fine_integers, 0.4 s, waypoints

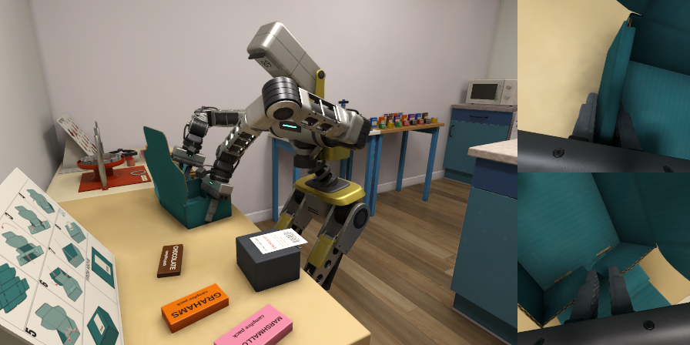R 449 -219 81, 40 -7 -92, 90 -15 40, 14. L 443 -3 24, 41 0 -91, 6 -100 3, 18. Base. Camera 783 816 432, -53 -80 -29, -83 56 -2
44906,-21891,8104,21384,18075,3768,1397,44281,-302,2410,30539,1037,6480,1763,0,0,0

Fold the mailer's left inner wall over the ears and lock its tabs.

44952,-21901,7930,21486,18104,3671,1403,44209,-63,2298,30561,1050,6666,1758,-10,0,-2
